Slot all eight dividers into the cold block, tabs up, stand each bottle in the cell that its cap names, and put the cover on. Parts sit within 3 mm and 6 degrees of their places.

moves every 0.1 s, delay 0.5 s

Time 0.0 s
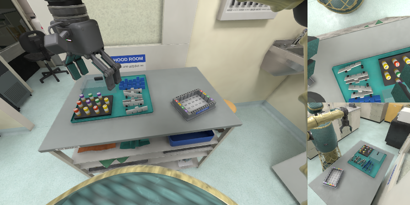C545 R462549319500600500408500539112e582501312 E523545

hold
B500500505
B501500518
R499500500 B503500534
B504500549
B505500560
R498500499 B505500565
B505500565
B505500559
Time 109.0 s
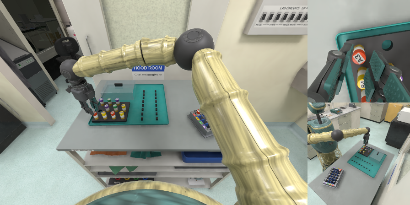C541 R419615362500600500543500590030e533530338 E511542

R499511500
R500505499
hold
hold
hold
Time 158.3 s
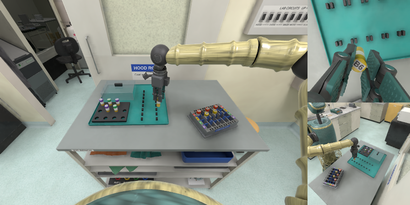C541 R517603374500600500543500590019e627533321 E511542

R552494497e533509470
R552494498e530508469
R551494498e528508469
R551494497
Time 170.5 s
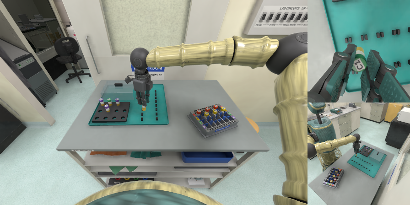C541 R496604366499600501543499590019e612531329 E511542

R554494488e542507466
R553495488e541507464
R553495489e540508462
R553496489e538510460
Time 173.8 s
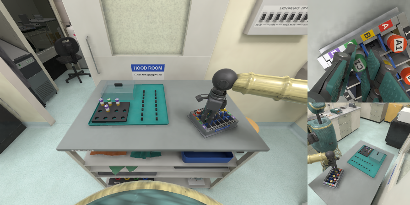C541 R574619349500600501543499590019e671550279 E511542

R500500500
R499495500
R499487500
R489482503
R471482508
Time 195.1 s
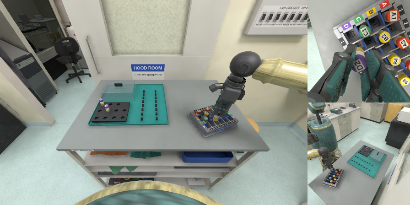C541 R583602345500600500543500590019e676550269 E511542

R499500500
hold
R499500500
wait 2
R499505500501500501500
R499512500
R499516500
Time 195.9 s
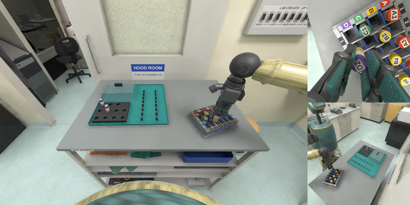C541 R583602345500600500543500590019e676550269 E511542

R499517500501499500500
R499517500
R499517499500500500500
R500517500
R500517500e502510501
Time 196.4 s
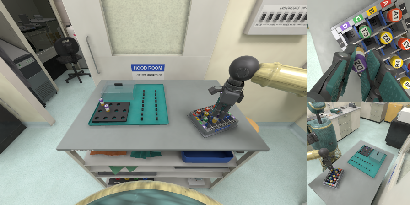C541 R583607345499600501543500590019e676551269 E511542

R499513500
R499509500
R499504500
hold
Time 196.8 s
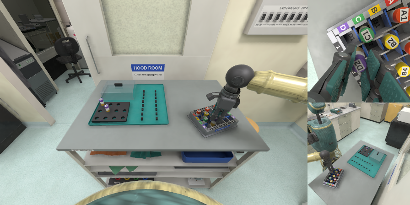C541 R583615345499600501543499590019e677554269 E511542

hold
R500501500500500500510
hold
hold
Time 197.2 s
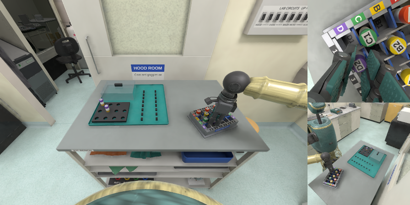C541 R583619345499600501543499590019e677557269 E511542

hold
R499498500
R499491500
R496484501
R482481503
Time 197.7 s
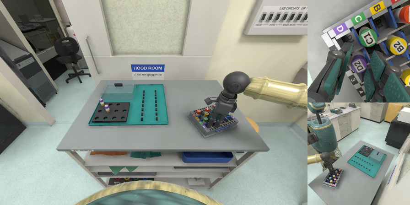C541 R583620345499600501543499590030e677557269 E511542

R465482507
R454487510e476486541
R449493511e472488545
R447497511e469487545
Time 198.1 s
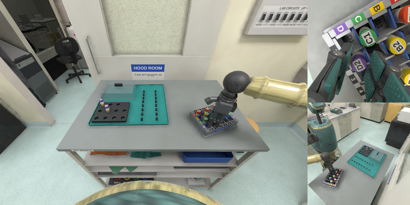C541 R583617345499600501543499590029e677555269 E511542

R448498511e466489544
R447498511e465491543
R447499510e463492541
R447499511
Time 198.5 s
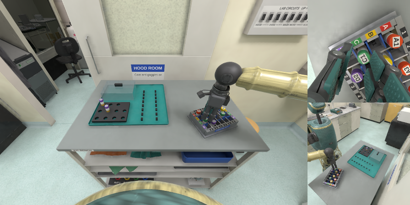C541 R567611348500600501543499590029e667549286 E511542

R448500511
R448499511
R447499511e457496533
R448499511500500501500e455498531
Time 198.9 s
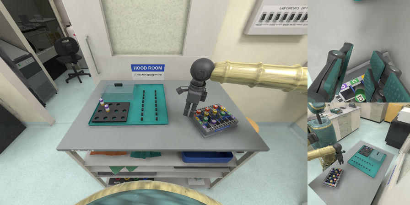C541 R544610353500600501543499590029e651544305 E511542

R448500511e453498529
R448500510500500500500e454497526
R448500510e453498524
R448499511e453499521
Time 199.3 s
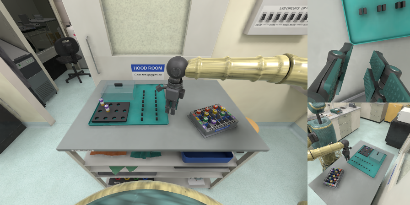C541 R521609358500600501543499590030e632540321 E511542

R449499511
R448499511
R447499511500500501500
R447500511
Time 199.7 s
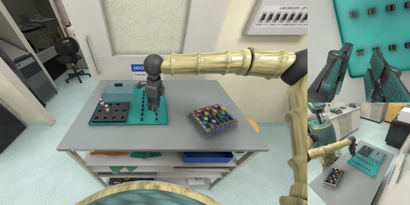C541 R498609363500600500543500590029e610539333 E511542

R448500512
R449500512e450506509
R449502511e451507507
R451504511e450507505
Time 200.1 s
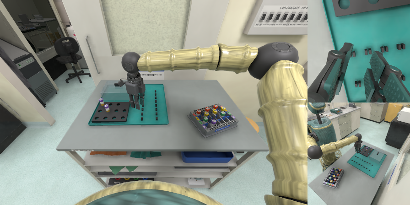C541 R475609368500600500543500590029e588538340 E511542

R455505510e454508503
R464508508
R473509507
R485509505
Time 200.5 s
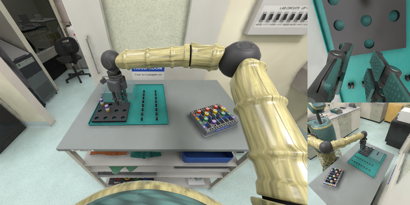C541 R452609373500600499543500590029e565541344 E511542

R493508502
hold
R500501500500500500500
hold
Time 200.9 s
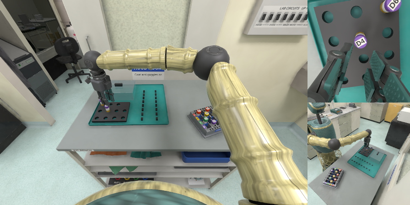C541 R434612376500600500543500590029e548544345 E511542

hold
hold
R501499500
hold
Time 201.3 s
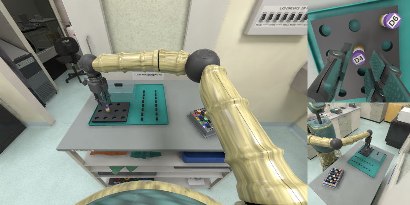C541 R431614377500600500543500590029e546546345 E511542

R501500500
hold
hold
hold
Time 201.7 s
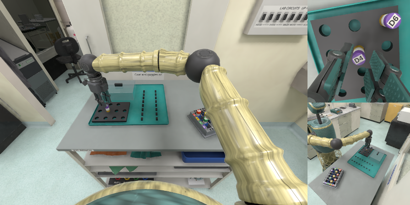C541 R431614378500600500543500590029e546546345 E511542

R500504500
R500509500
R500512500
R500512500
R500509500
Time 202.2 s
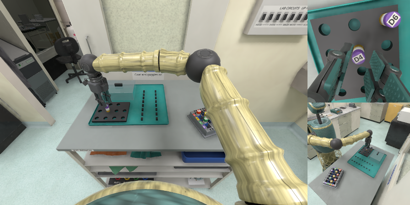C541 R431615378500600500543500590029e546546345 E511542

R500506500
hold
hold
hold
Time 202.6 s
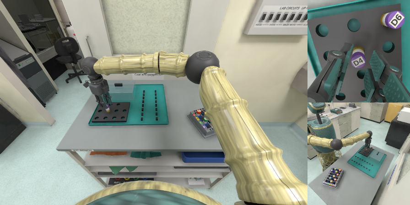C541 R431619378500600500543500590029e546548346 E511542

R500500500500500500487
hold
hold
hold
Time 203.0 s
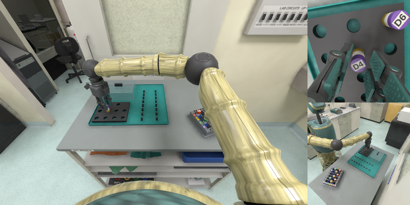C541 R431621378500600500543500590029e546549346 E511542

hold
hold
R500491499
R502482499
R513474498
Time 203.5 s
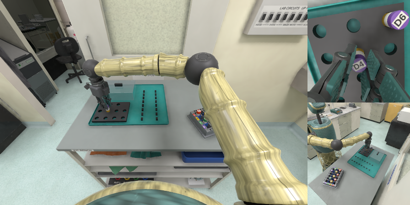C541 R431621378500600500543500590019e546549346 E511542

R526471496
R539475494
R548483492
R553489491
R554493491
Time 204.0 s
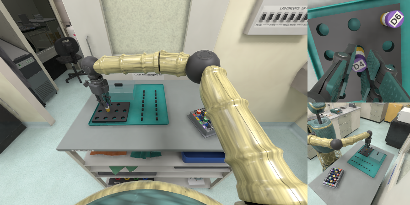C541 R434614377500600500543500590019e549545345 E511542

R554495491
R554496491e553499490
R555497491e553501488
R555497491e551500485
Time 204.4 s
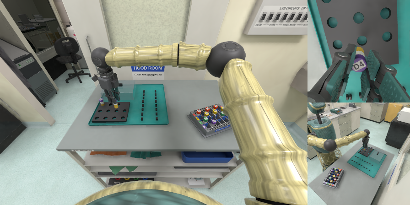C541 R453606374500600501543500590019e569539343 E511542

R554497491e551499482
R553497491e549500480
R554497492e549501478
R555497491e549502475
